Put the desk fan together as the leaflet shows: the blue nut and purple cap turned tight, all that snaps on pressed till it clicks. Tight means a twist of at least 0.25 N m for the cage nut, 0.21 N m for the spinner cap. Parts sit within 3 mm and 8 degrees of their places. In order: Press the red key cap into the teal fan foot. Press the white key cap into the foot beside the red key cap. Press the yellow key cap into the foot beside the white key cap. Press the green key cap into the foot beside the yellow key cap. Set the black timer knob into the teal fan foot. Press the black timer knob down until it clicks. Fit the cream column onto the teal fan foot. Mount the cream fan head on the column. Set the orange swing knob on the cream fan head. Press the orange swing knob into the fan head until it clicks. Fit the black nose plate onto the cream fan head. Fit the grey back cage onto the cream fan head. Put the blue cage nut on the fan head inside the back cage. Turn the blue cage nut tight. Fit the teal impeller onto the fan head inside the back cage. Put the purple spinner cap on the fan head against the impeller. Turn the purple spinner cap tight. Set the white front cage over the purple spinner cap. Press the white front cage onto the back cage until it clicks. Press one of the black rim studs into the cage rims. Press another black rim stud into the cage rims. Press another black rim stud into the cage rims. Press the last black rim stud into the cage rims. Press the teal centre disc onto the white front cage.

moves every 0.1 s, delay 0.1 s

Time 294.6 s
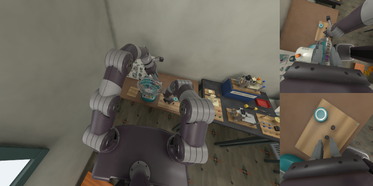C557 R575714360531594514541500409024e555598319 L534637373548586486473500404026e481559323

hold
hold
L498499499
hold
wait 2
R503504498501499500500 L502504498501500501500
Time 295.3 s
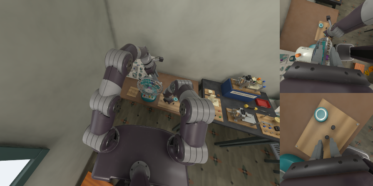C557 R575714360531594514541500409024e555598319 L534637373548586486473500404026e481559323

R507510498501498500500 L504508498
R507512499 L505509497501500501500
R505510500 L504507498
hold
R500501499
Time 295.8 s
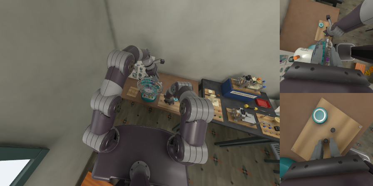C557 R578719360530594515543500410024e556602319 L536641373547587487473501404026e482561323

hold
hold
R499498499500500500476 L500500499500500500474
hold
hold
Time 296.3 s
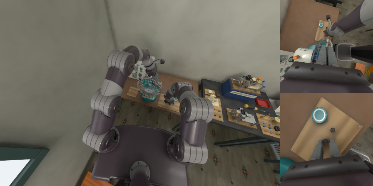C557 R578718361530594515543501410013e557603319 L536641373547587487473501404008e482561323

L499499499
hold
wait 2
Re501500504
Re502497511 Le501500502
R500500498e502495515 Le500501500
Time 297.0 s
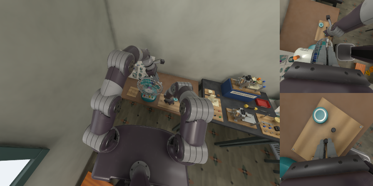C557 R578719361530594516543501410012e557603320 L536642373547587487472501404008e482561323

Re502495515 Le500502499
Re502495514 Le500502500
R501490498500501500500 L500501499
R501477498 L501504498
R504466502503508503500 L501505498
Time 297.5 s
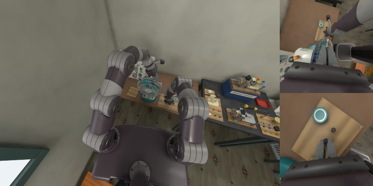C557 R578717360530594515543501410012e557599325 L536642373547587487473501404008e482561323

R507461508506516507500
R509460512507522510500
R510461513508524511500
R508462512508525512500
R505463511508525512500
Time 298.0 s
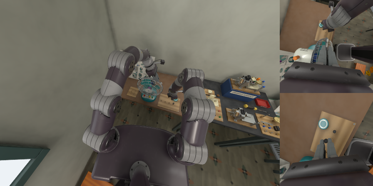C557 R582699365523596518515514402012e562582324 L536642373547587488473501404008e483561324

R503465509508525512500
R501467507509524512500
R498469506510524511500
R496471504510524511500
R493473503511524511500
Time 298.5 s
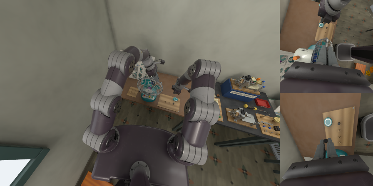C557 R583681369512596526467528410012e566567319 L536642373547587488473501404008e483561324

R490475501512523510500
R487477498512523509500
R484480496513522510500e490485483 Le501502502
R481482495513522511500e489486484
R478484493513521512500e488487486
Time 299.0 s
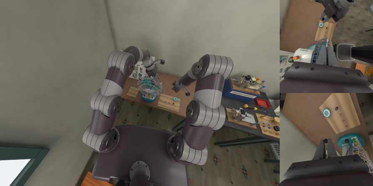C557 R578668369510590542429536440012e564557311 L536642373547587488473501404008e483561324

R475485492514520514500e488489486 Le501501502
R474487490515519515500e487491487
R473488489514518516500e488493489
R474488489514517517500e488495491
R475488489515515518500e489498491 Le501502501
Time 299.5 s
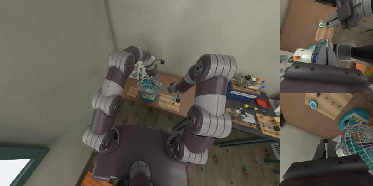C557 R565661365508579560406525479012e557551304 L536642373547587488473501404008e483561324

R476488489516514519500
R476488490515513520500
R478487491515512521500
R480487493515511522500
R482487494515510522500
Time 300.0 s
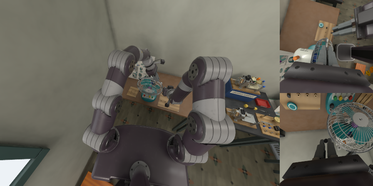C557 R553654360502562579401493508012e552551301 L536641373547587488473501404008e483561324

R484487495515509522500
R485487496515509523500
R488489499514509523500
R491490501513510522500
R494491504512510519500
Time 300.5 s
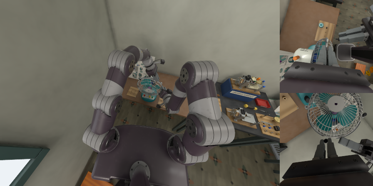C557 R545648358497539592415451518012e547557303 L536641373547587488473501404008e483561324

R497493506510509515500
R500496509507506510500
R503498512503504506500
R503499511
hold
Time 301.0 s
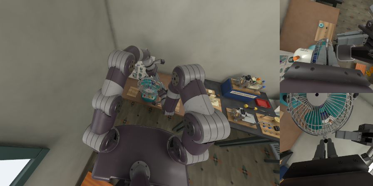C557 R544645362502524597432430519012e543563307 L536641373548587488473501404008e483561324

hold
hold
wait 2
R500500500501500500500
hold
hold
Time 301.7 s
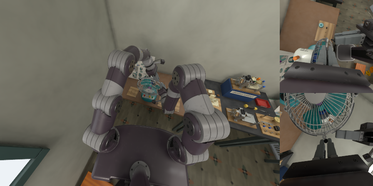C557 R545645363503524597432429520012e543563307 L536641373548587488473501404008e483561324

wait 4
R500499501
hold
R500500500
hold
R499501500
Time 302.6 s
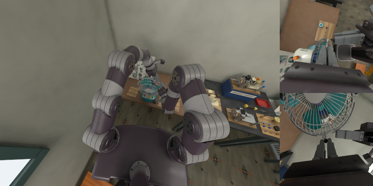C557 R545645364503524597432429519012e543563307 L536641373547587488473501404008e483561324

R498505501499498500500
R498509503499497500500
R499507506
R500503508500499500500
R501500507
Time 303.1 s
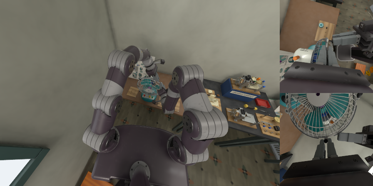C557 R544648365500525597432429518012e544565309 L536641373547587488473501404008e483561324

R501500505
hold
hold
hold
R500500500
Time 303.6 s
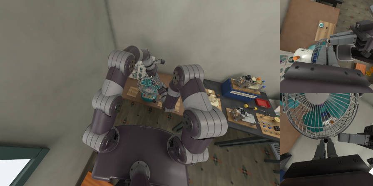C557 R545648367500525597432429518012e545566310 L536641373548587488473501404008e483561324

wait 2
R501500503
R502500506
R502500508 L499505498500501500500
R501501509 L499506497499502501500
R501501510
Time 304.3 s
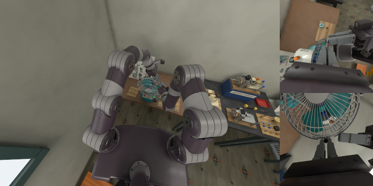C557 R545648369499525597432429517012e546566311 L536641374548587489472503404008e483561325

R501501511 L498507496498502501500
hold
L498507495
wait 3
R499502505 L498506497497500501500
R498501500 L498505498497499501500
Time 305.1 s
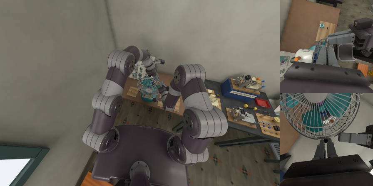C557 R545648370499525597432429517012e546565311 L536641374548587489471504404008e483561325

R498501497
R497500495
R498500495
hold
R499500496499499500500
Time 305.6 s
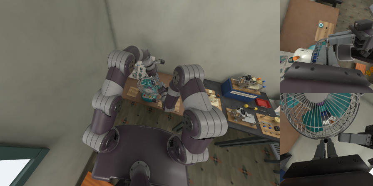C557 R545648368500524597432429518012e545565310 L536642373548587487472501404008e483561324

hold
hold
R499500496500500500512
hold
hold
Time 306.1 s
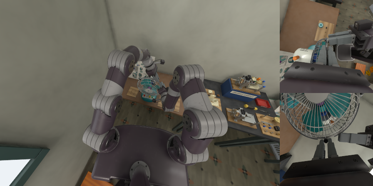C557 R545648367500525597432429518024e545565310 L536642373548587487472501404008e483561324

hold
R500499499
R501497488499500501500
R503497477496500502500
R510504475490502506500
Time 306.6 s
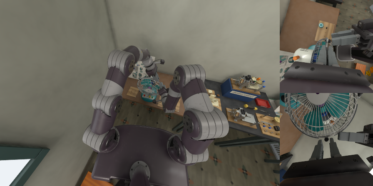C557 R545648364499526596433429519024e545565309 L536642373548587487472501404008e483561324

R518515480484505510500
R526524486480509512500
R530530491479512511500
R533533496480515511500
R534534499480516511500
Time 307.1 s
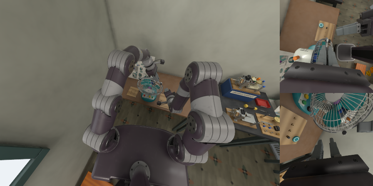C557 R557658356505554584451428549024e553558305 L536642373548587488472502404008e483561324

R534534500481517511500
R533534501481517510500
R532533501482517510500
R530532502482517511500
R528532502481517511500
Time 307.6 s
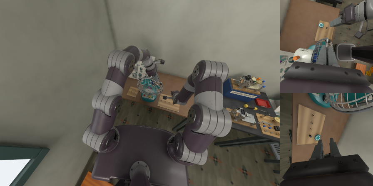C557 R574676356513580558484444581024e563562310 L536642373548587488472502404008e483561324

R525533502481517511500
R522535502481516510500
R519537502481516510500
R515539502481515510500
R511539501481513509500
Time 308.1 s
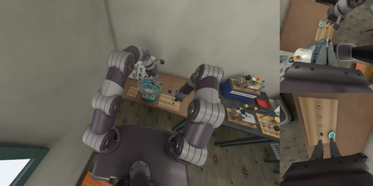C557 R586695358508597524519475595024e572573318 L536642373548587488472502404008e482561324

R508535500484510507500
R505531500487508505500
R502523500492505503500
R500516499
R499508499
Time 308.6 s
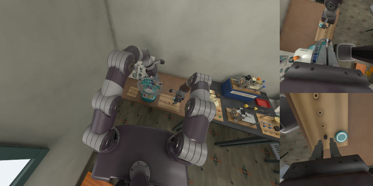C557 R590711358500600500535500594024e577593326 L536642373548587488472501404008e482561324

R499502499500500500500
hold
hold
hold
R500506500
R500513499499500500500
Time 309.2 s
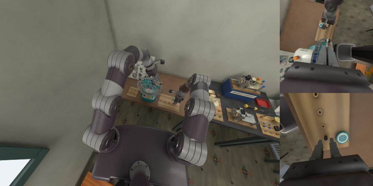C557 R590713358499600500535500594024e578595326 L536642373548587488472502404008e482561324

R499514499
R499510499
R499505500
hold
hold
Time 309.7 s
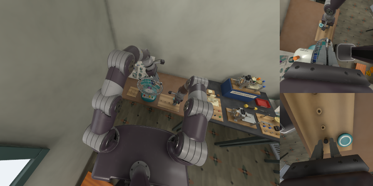C557 R590718358499600499535501594024e578600327 L536642373548587488472502404008e482561324

hold
R500499499500500500476
hold
hold
hold
R499492500
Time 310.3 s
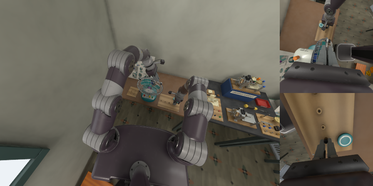C557 R590718358499600499535501594012e578600327 L536642373548587488472502404008e482561324

R499479500501500499500
R498472500506502498500
R495473500514507496500
R493479500518508495500
R493486499515507496500e490485484 Le501503503
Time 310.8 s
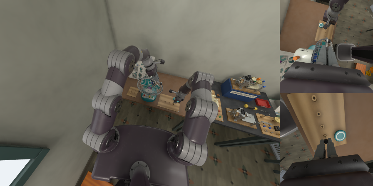C557 R589708358504599512540487591012e577590325 L536642373548587488472502404008e482561324

R494491499511505497500e488498475 Le501502502
R494493497510505498500e485506465 Le502502502
R493494495509504499500e484509461 Le501502502
R492495495509504499500
R491496495509504499500
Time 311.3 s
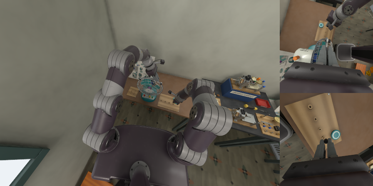C557 R586703358510594532547467582012e570587311 L536642373548587488472502404008e483561324

R492498493509504499500
R490498494509504500500e488510472
R487498495510503501500e492501488
R486498496511503501500e496495499 Le501501502
R479497495517504502500e494496502 Le501502501
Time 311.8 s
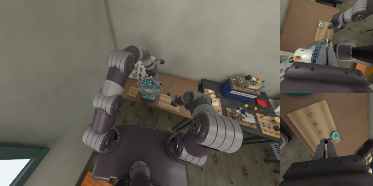C557 R581702356514587547552453571012e563592296 L536642373548587488472502404008e483561325

R473496492523505503500e491503504 Le500503500
R468495492527504505500e490512506
R466495493528502506500e488521511
R465495494528501507500e486530514
R464495495528500507500e480538512 Le500503500
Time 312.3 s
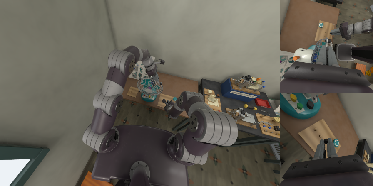C557 R566700353513561578560433543012e558595299 L536642373548587488472502404008e483561325

R459494498528501505500e464545511 Le501501501
R455493500528503503500e447548510 Le501500502
R460493505527506502500e441547506 Le501501501
R470492510525509502500e449541498 Le501502501
R482492514520510503500
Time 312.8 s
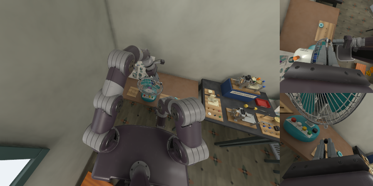C557 R547696355515519597567426504012e538616305 L536642373548587488472502404008e483561324

R492494515515510503500
R499496515509507502500
R502498514504503501500
R502499509
hold
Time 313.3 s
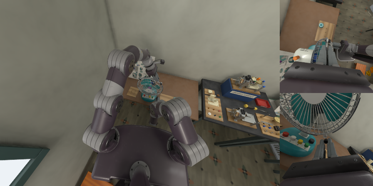C557 R544694362527500596569430481012e529626304 L536642373548587488472502404008e483561324

hold
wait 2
R498499505
R498499509501500500500
R499500511
R501500509
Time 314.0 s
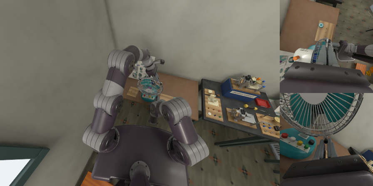C557 R544694365526500596568430481012e529626305 L536642373548587488472502404008e483561324

R502500507
R502500505
R500499503
hold
hold
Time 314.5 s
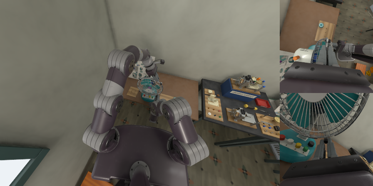C557 R544694368526499596568430481012e531627306 L536642373548587488472502404008e483561324

R500499503
R501499506
R502499509 L500505499499501501500
R502499508 L500505498
R501499509 L500506497500502500500
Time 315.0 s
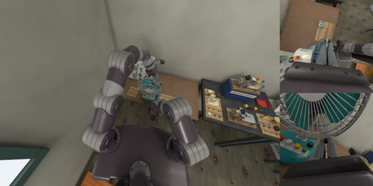C557 R545694370526499596568430481012e531627307 L536642373547587487472501404008e483561325

R501499510
hold
L499506498498501501500
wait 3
R499499505 L499505498498500501500
R498499500 L499504499498499501500
R498499497
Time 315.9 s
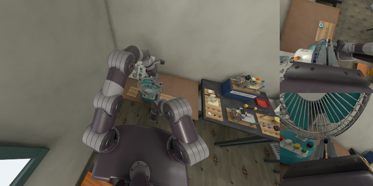C557 R545694370526499596568430481012e532627308 L536642374548587488471503404008e483561325

R497499495
R498499495 L500504499
hold
hold
R499500496500500499540
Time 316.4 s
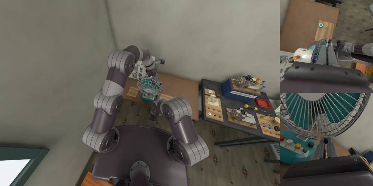C557 R544694369527500596569430481012e531626306 L536641373547587487472501404008e483561324

R499500496500500499540
R499500496500500500540
R500499499500500500522
hold
hold
